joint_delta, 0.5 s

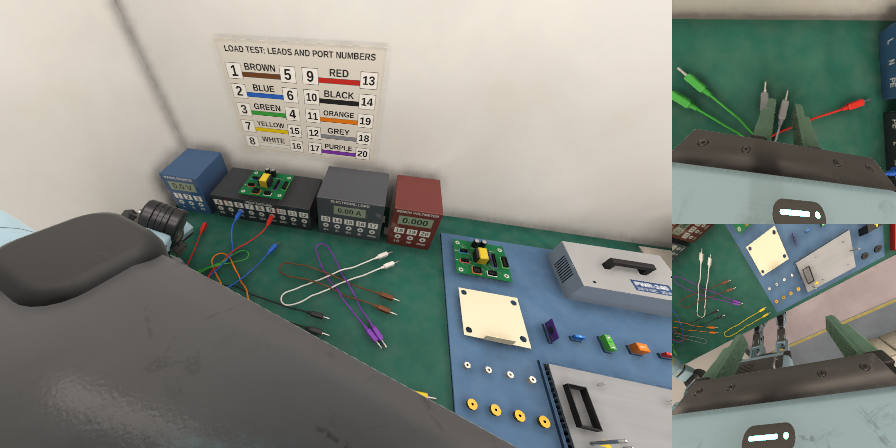R joints 130 43 -75 104 -61 115 -110, 377 -210 494, 0 0 -100, 0 -100 0, 110. L joints 2 31 29 108 4 -98 68, 283 631 51, 1 51 -86, 100 -2 0, 24. Torso joints 492. Base. Head 28 47. Camera 118 37 616, 60 31 -73, 46 -89 0

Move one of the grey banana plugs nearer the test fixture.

L491486483467492561493497 B500500500
